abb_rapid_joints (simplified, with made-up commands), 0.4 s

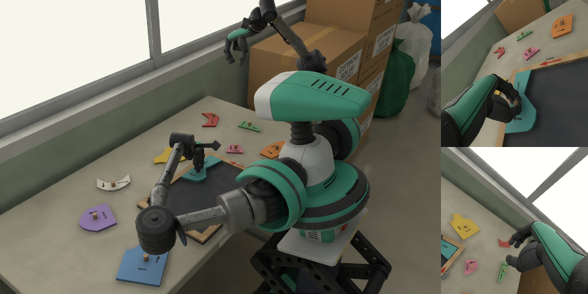R joints 138 44 -62 97 -91 115 -129, 464 -177 360, 0 -1 -100, 100 0 0, 22, tips 15 28 125, 24 65 125, 6 66 125, -10 40 66, -21 39 60. L joints 98 61 -74 128 92 -57 5, 448 61 41, -1 -10 -99, -47 88 -9, 6, tips 15 -35 124, 24 -55 125, 7 -57 125, -10 -42 57, -22 -41 52. Torso joints 134. Base. Camera -286 948 891, 49 -68 -55, -81 -59 1
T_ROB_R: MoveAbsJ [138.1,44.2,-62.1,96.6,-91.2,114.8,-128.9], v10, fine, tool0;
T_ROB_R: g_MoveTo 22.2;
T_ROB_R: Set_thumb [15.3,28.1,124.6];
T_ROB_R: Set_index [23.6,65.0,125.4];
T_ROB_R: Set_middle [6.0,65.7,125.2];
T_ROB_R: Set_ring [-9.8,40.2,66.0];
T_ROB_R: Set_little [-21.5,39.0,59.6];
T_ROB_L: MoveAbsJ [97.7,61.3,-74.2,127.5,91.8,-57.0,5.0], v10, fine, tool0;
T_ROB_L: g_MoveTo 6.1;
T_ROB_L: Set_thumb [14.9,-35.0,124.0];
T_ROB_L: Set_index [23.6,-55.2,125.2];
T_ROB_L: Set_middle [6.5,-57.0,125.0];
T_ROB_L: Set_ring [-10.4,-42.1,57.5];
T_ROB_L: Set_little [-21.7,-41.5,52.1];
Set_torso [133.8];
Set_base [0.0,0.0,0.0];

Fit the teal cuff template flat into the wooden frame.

T_ROB_R: g_MoveTo 22.1;
T_ROB_R: Set_thumb [15.4,27.9,124.6];
T_ROB_R: Set_index [23.6,65.2,125.5];
T_ROB_R: Set_middle [6.0,65.4,125.8];
T_ROB_R: Set_ring [-9.8,40.2,66.1];
T_ROB_R: Set_little [-21.3,39.1,59.7];
T_ROB_L: MoveAbsJ [97.3,60.4,-74.6,126.8,90.8,-56.6,5.3], v20, fine, tool0;
T_ROB_L: g_MoveTo 0.0;
T_ROB_L: Set_thumb [15.9,-42.1,121.8];
T_ROB_L: Set_index [22.6,-50.9,123.6];
T_ROB_L: Set_middle [6.3,-53.5,124.2];
T_ROB_L: Set_ring [-10.6,-42.3,57.2];
T_ROB_L: Set_little [-21.4,-41.5,52.0];
Set_base [-0.1,0.0,0.0];
